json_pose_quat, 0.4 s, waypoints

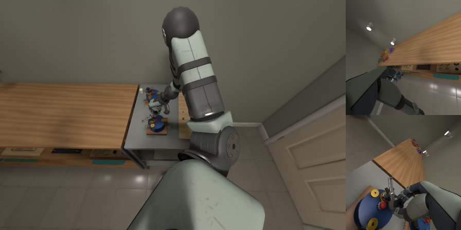R 422 -334 170, 0 0 -100, 93 37 0, 18, tips 12 23 105, 20 53 105, 5 54 105, -8 36 47. L 511 277 422, 0 0 -100, -100 0 0, 81, tips 13 10 103, 18 -89 104, 3 -89 105, -11 -90 102. Base. Head -54 55. Camera 96 -58 734, 33 -46 -82, -81 -59 0
{"right": {"position": [0.422, -0.334, 0.170], "rotation": [0.000, 0.562, 0.827, 0.001], "gripper": 0.018, "thumb": [0.012, 0.023, 0.105], "index": [0.020, 0.053, 0.105], "middle": [0.005, 0.054, 0.105], "ring": [-0.008, 0.036, 0.047]}, "left": {"position": [0.511, 0.277, 0.422], "rotation": [0.000, 0.707, -0.707, -0.001], "gripper": 0.081, "thumb": [0.013, 0.010, 0.103], "index": [0.018, -0.089, 0.104], "middle": [0.003, -0.089, 0.105], "ring": [-0.011, -0.090, 0.102]}, "base": [0.000, 0.000, 0.000], "head": [-0.945, 0.961]}

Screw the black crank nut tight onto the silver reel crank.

{"right": {"position": [0.448, -0.304, 0.157], "rotation": [0.001, 0.522, 0.853, 0.003], "gripper": 0.003, "thumb": [0.013, 0.033, 0.102], "index": [0.019, 0.048, 0.104], "middle": [0.005, 0.051, 0.104]}, "left": {"position": [0.511, 0.278, 0.422]}}
